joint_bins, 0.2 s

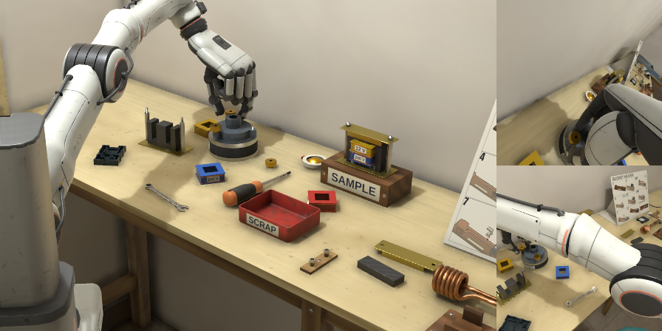R joints 20 59 30 -75 116 58, 712 -377 86, 1 1 -100, -47 -88 -1, 18, tips 21 39 176, 21 95 178, 9 61 105, -14 57 94, -30 55 85. Torso joints 371. Base. Camera -1066 -262 799, 90 -8 -43, -8 -100 1

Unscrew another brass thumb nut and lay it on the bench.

128 128 128 128 128 128 27 128 131 128 128 126 128 128 128 128 128 128 128 128 128 128 128 128 128 128
